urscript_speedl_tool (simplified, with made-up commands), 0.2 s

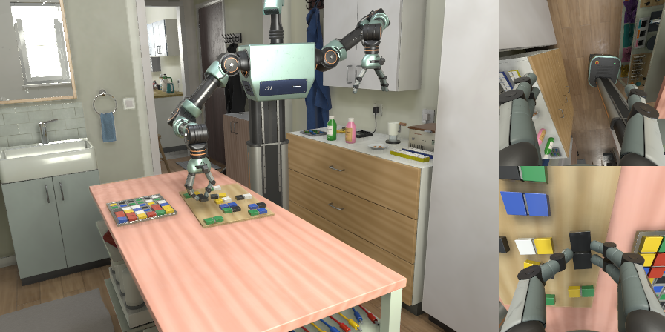R -203 511 1506, 0 100 0, -88 0 -47, 25, tips 0 -22 145, 12 20 147, -12 21 146. L 515 172 1835, 0 100 0, -95 0 -30, 126, tips 0 75 145, 12 -74 147, -12 -74 147. Base. Camera 564, -1 26 97, 100 4 0

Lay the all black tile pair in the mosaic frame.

right: speedl(in_tool([-0.105, 0.269, -0.002, 0.04, 0.08, 1.47]), a=5)
right: rq_move(234)
right: set_thumb([0.000, 0.000, 0.000])
right: set_index([0.000, 0.000, 0.000])
right: set_middle([0.000, 0.000, 0.000])
left: speedl(in_tool([0.000, 0.000, 0.000, 0.00, 0.00, 0.00]), a=5)
left: rq_move(0)
left: set_thumb([0.000, 0.000, 0.000])
left: set_index([0.000, 0.000, 0.000])
left: set_middle([0.000, 0.000, 0.000])
set_base([0.000, 0.000, 0.00])
